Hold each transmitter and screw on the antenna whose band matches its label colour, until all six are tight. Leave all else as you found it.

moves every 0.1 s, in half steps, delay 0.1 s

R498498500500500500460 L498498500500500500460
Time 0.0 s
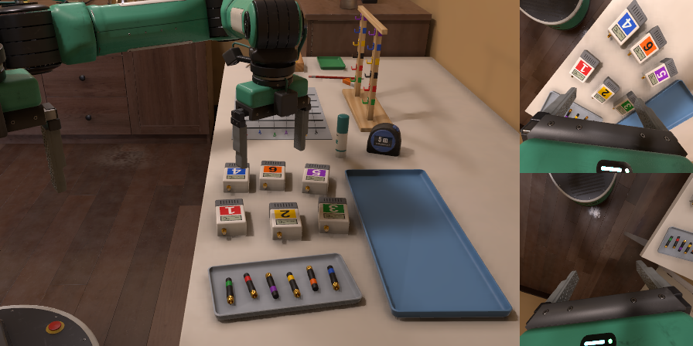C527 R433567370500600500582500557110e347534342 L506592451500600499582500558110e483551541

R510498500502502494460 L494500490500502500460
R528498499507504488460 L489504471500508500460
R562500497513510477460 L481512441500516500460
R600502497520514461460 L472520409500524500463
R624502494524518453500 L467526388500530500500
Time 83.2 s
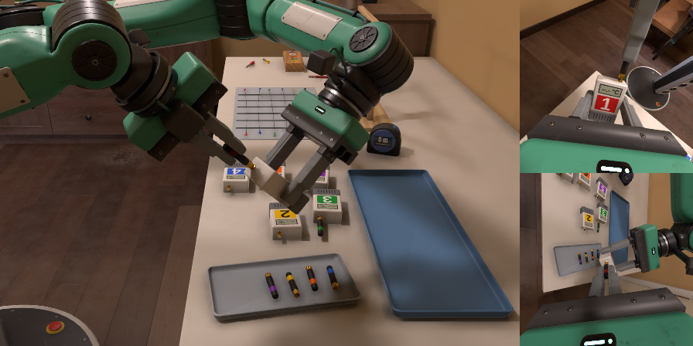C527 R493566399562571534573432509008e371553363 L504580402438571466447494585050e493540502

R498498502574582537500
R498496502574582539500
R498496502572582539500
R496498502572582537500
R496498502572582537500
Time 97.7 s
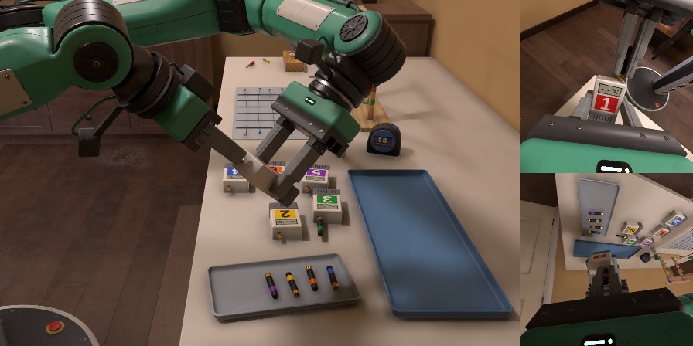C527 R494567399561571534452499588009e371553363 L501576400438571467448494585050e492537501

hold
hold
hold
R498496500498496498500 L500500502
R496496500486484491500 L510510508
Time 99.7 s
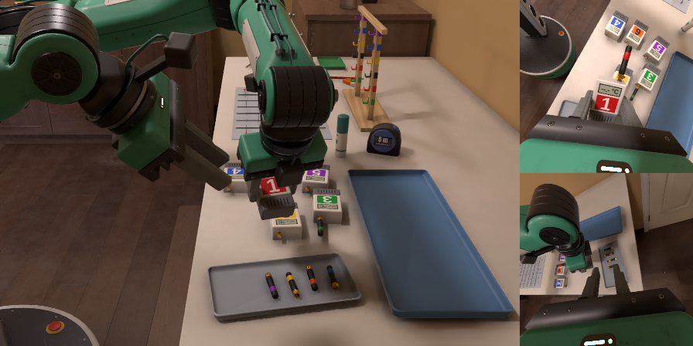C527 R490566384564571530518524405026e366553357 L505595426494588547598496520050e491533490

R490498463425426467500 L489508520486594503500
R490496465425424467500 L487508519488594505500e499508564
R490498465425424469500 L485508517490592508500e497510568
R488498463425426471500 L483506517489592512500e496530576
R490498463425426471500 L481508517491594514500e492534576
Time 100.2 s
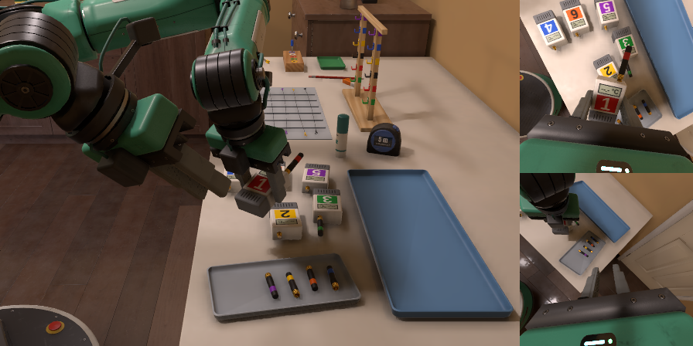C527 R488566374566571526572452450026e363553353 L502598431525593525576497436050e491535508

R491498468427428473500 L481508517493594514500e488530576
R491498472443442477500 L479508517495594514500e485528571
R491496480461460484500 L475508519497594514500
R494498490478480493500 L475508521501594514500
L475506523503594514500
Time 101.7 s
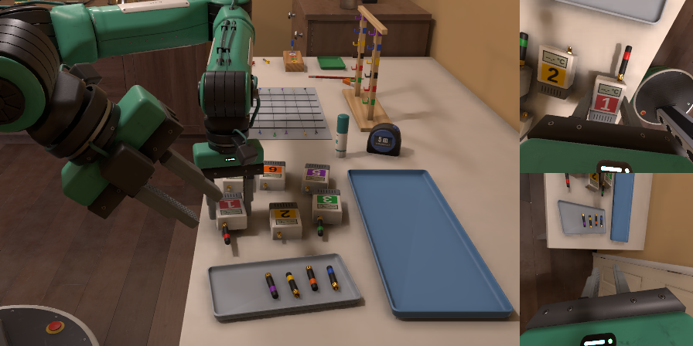C527 R487566367566571524567429524026e360553351 L488619446501600497402500481050e483552540

L498506500
hold
L498498500
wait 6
L500498502
hold
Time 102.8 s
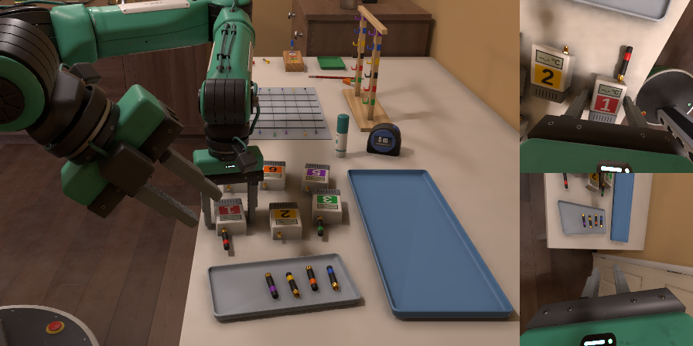C527 R487566367567571524567429524026e360553351 L488621446501600497402500481066e483552540

L498498500
hold
L498486500
L498468500
L500442492
L505414478
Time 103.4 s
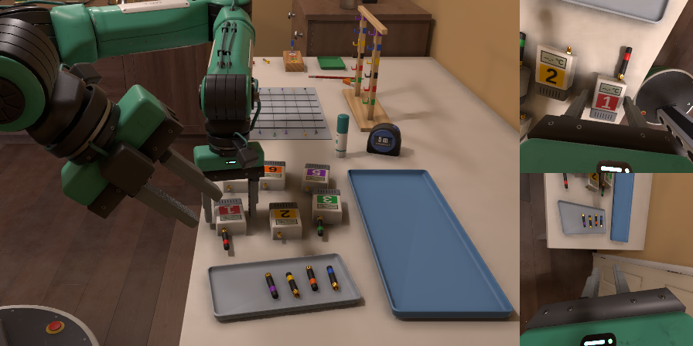C527 R487566367567571524567429524026e360553351 L488618446501600497402500481066e483552540

L518420447502496500500e523460443
L534460407502494500500e535444400
L543490384502494500460
L546504378504492500460
L541514388502492500460
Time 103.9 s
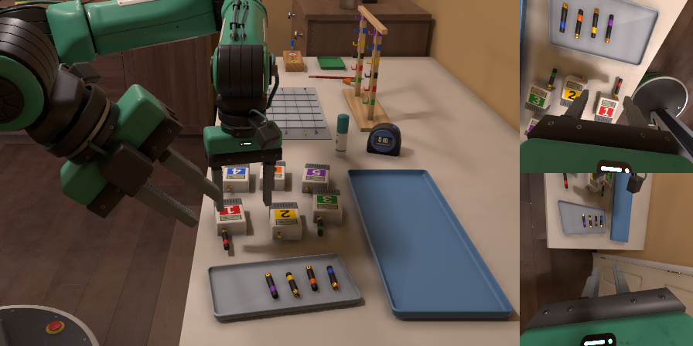C527 R487566366567571524567429524026e360553351 L495604428500600498403500477065e490541521

L534528405500494500477
L523540435e506502420
L509544468500498498500
L502534492
L500516500
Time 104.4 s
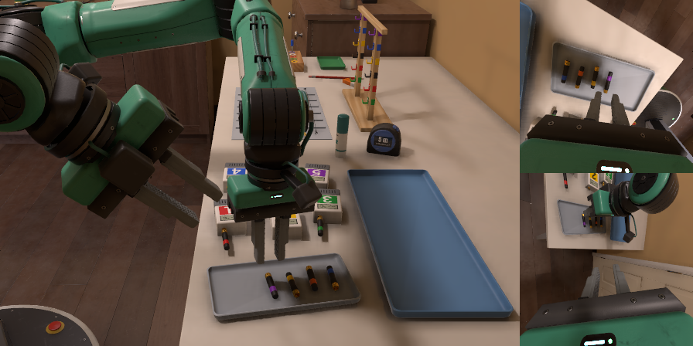C527 R487566366567571524567429524026e360553351 L504612406500600501404500472020e493539497

hold
hold
L496510500
L496522498500502500500
L496528500
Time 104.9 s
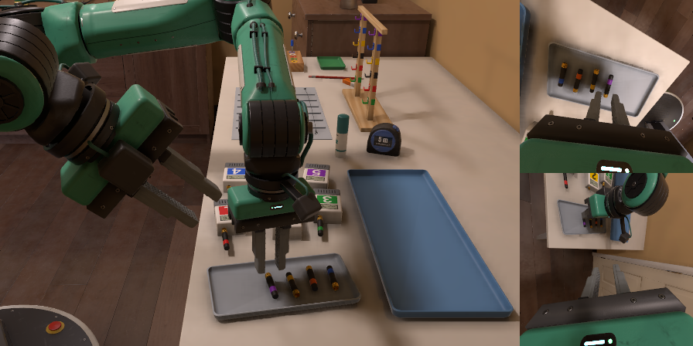C527 R486566366567571524567429524026e360553351 L504615406500600500404500472020e493541496

L498524500
L498514502
hold
hold
hold
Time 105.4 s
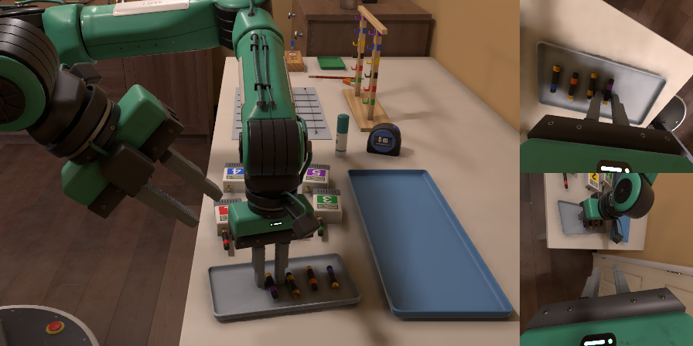C527 R487566367567571524567429524026e360553351 L504621405500600500404500473020e493543495

L498496500500500500480
hold
hold
hold
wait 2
L496488500
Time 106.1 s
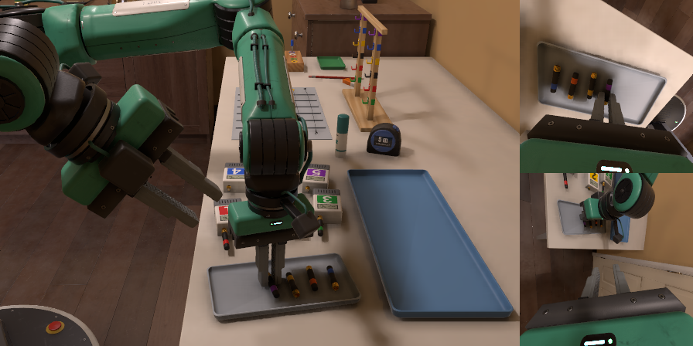C527 R487566367567571524567429524026e360553351 L504621405500600500404500473009e493543495

L496470500
L498440500498490498500e496474504
L500408500496474498500
L500406500494452496500
L502438500490426494500
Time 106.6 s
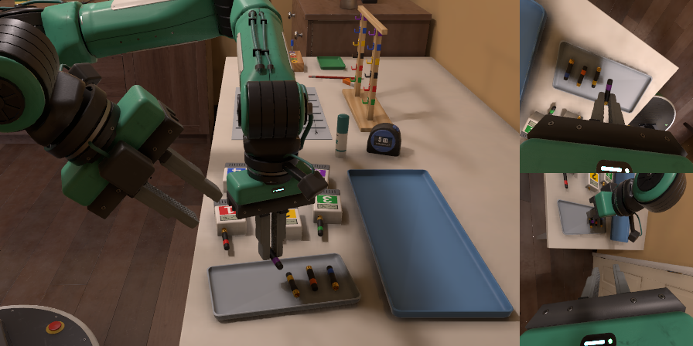C527 R486566367567571524567429524026e360553351 L504606405501600498409500459009e492538497

L504466500488408489500e498484510
L506478500491404488500e496480502
L504482502493404486500e496482492
L504484504495404484500e497484482
L504482506499404482500e497482470
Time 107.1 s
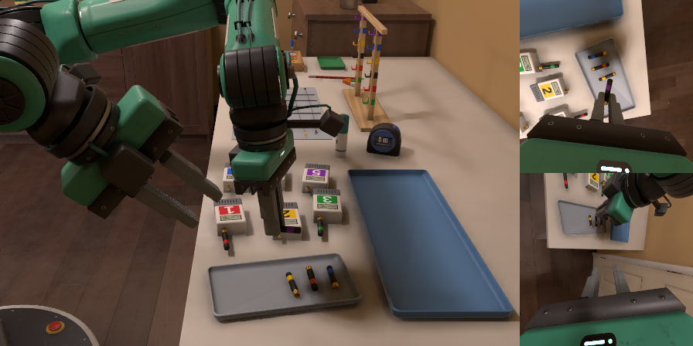C527 R487566367567571524567429524026e360553351 L506597406518598497482500402009e491532500

L504484508501404482500e496480460
L504484508503402482500e494480450
L502482508507402484500e493480442
L498482510511404486500e491482438
L496482510513404489500e489486437
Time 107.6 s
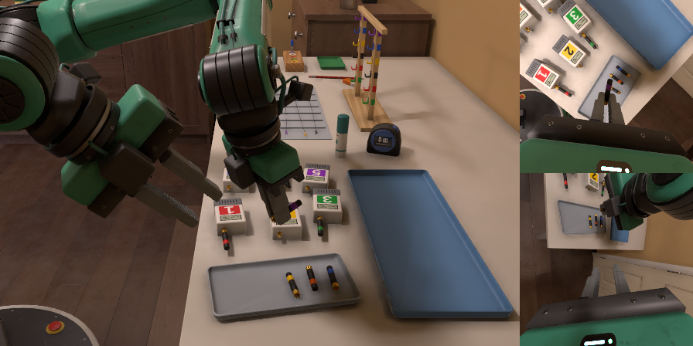C527 R487566367567571524567429524026e360553351 L508594408525595519561500421009e490527490

L494482510513404489500e489492439
L492482510514404491500e491498444
L490482510516404495500e492506448
L490482506516404499500e492508454
R500498510500498500500 L488482503516402503500e496516464
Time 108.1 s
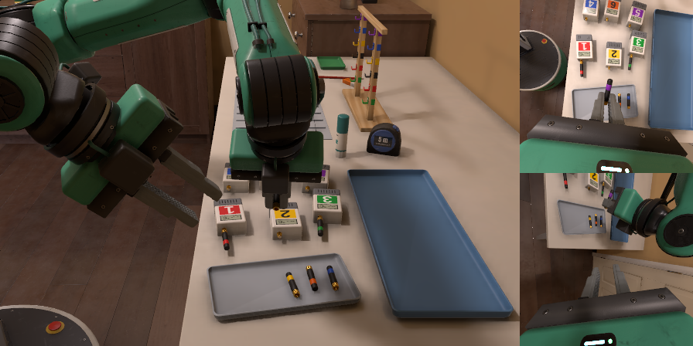C527 R487566367567571524567429524026e360553351 L506589410499589546600500502009e487525476

R501498526500496500500 L486482501516404505500e499520476
R508498552500492500500 L486484499514404507500e502520490
R514496583500488498500 L488482497512404509500e506518506
R517496603500486498500 L490482496510404510500e511520523
R517498609500486500500 L490482492507404512500e514520541
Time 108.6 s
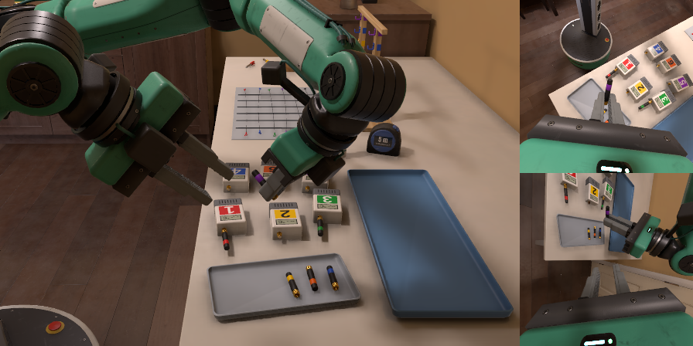C527 R490566381565570529565429528026e364553354 L503585409452581534558500581009e488529473

R514496591500488500500 L492482490505402514500e517526565
R509496560500490500500 L495480488501402516500e518532587
R503498532500494500500 L495480486499410516500e516540593
R497498512 L495480484497422512500e508534590
R496498502 L491476484496442508500e503526570
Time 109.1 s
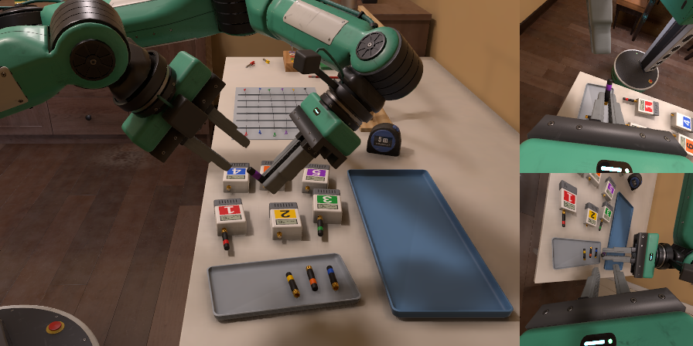C527 R493566398562571534562429534026e371553362 L503581406432571482473499596009e492536494

L483472485498466504500e500516540
L482478489498486502500
L490488496498496500500
L496496500
hold
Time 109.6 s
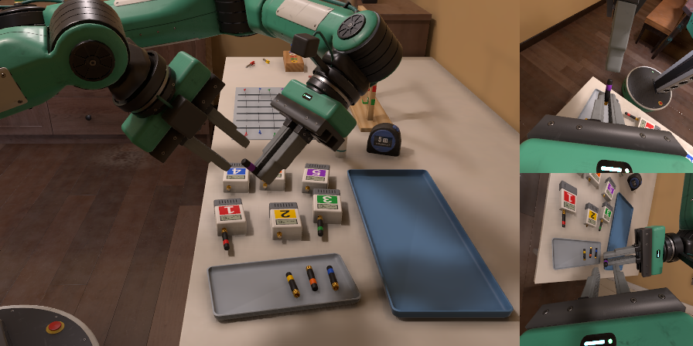C527 R493566398562571534562429534026e371553362 L500576403436569465452500588009e492539505

hold
R496496502 L490490498
L484482493
L478474489
L475472487
L477474487
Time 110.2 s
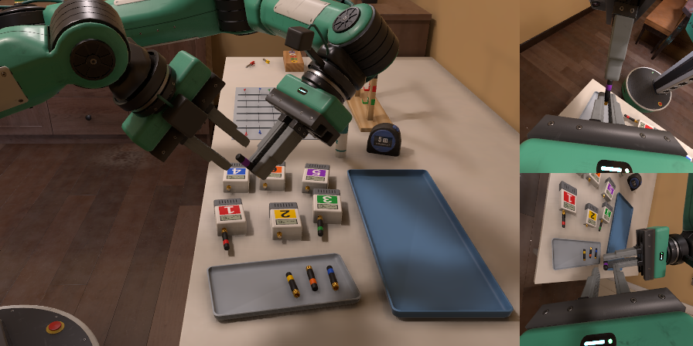C527 R493566399562571534562429534026e371552362 L498573402436569465452500588009e492538505

L482478491
L488486495
L494494500
hold
R496498500500500500474
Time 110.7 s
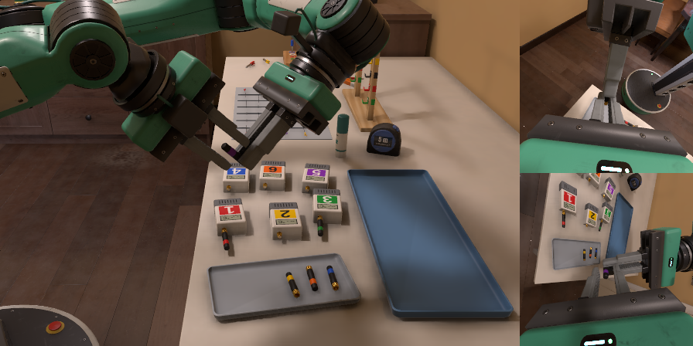C527 R493566399562571534562429534026e371552362 L494569400436569465452500588009e492537504

hold
hold
hold
hold
hold
L496498502500500500517
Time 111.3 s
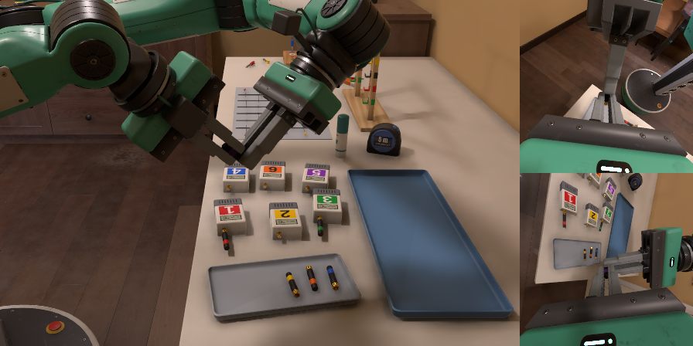C527 R493566398562571534563430534008e371552362 L494569400437569465452500588009e492537504

hold
hold
L498498500
L504502504500500500540
L516510511
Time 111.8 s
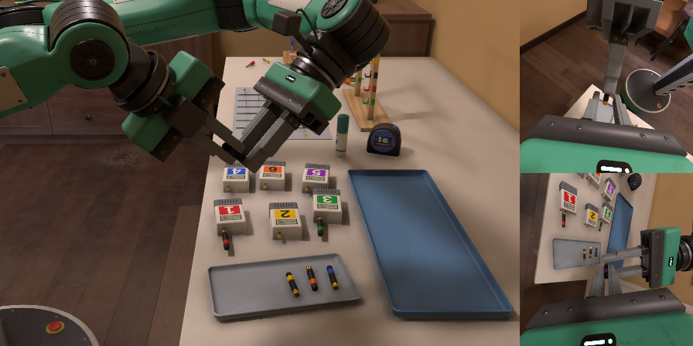C527 R493566398562571534562429534008e371552362 L495569400436569465452500588036e492537504

L533522532502494496500
R498498502 L543536560507484488500e496508550
L546542588513476481500
L543542604517468475500
L539544610521464473500
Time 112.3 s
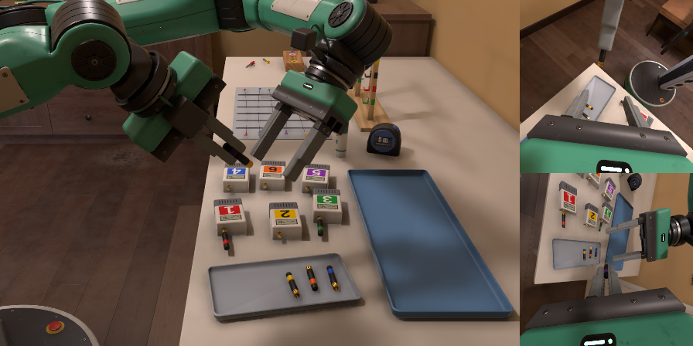C527 R493566399562571534562429534008e371552362 L505578415449577462440500580066e491539516

L539542612523464475500
L539542612525464477500
L539544614527464479500
L537542616529464481500
L537540616531464483500
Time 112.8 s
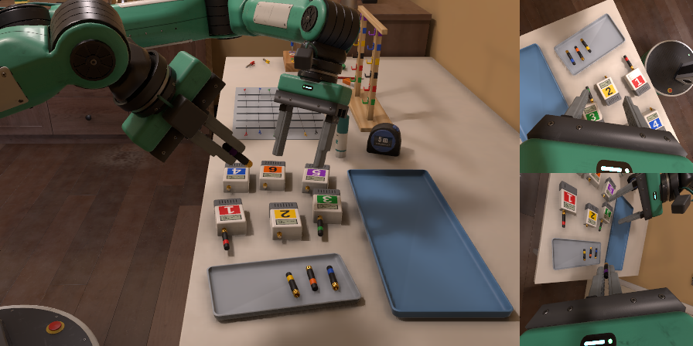C527 R493566399562571534562429534008e371553362 L517591446481593470416500554066e482550542

L537540618533464486500
L535540618533464487500
L529544605531468489500e477526531
L522548585524476491500e483522519
L515546559518484495500e489516512
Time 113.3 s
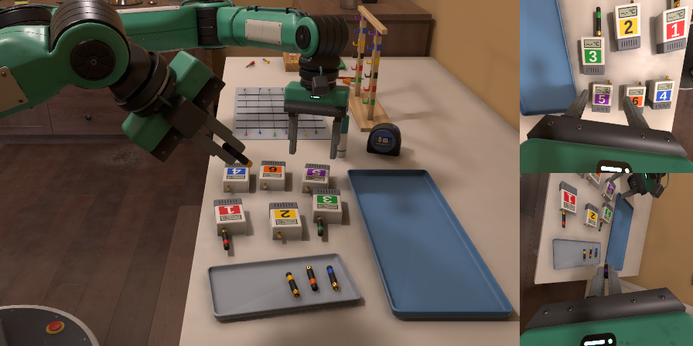C527 R493566399562571534562429534008e371553362 L526604477498600494403500524066e474559555

L507540530510490498500e498504502
L499528512
L498512502
L498500500
hold
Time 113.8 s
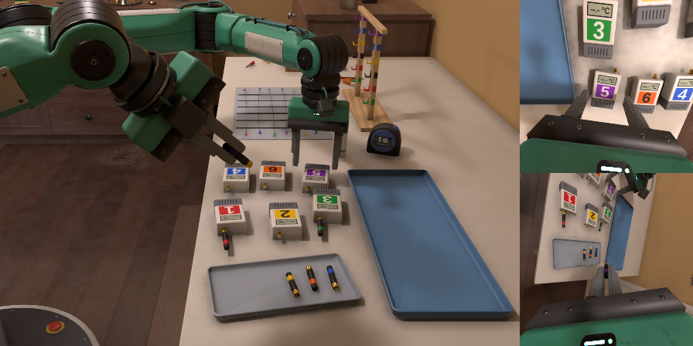C527 R493566399562571534562429534008e371553362 L528612483500600500402500518066e472561557

hold
L498512496
L500530492
L500536494
L500534498
L498520500
